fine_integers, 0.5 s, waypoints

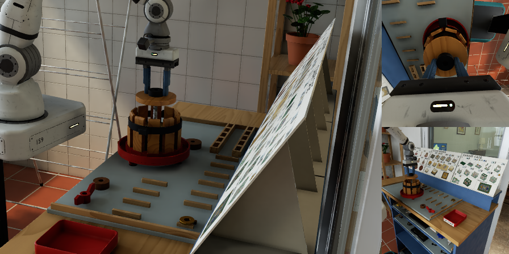R 448 129 220, 1 0 -100, -99 -15 -1, 43. Base. Camera 1110 -1098 604, -39 86 -33, 90 43 6
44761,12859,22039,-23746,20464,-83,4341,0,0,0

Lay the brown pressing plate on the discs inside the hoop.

44703,12891,17194,-23748,20468,-81,3347,11,1,-1
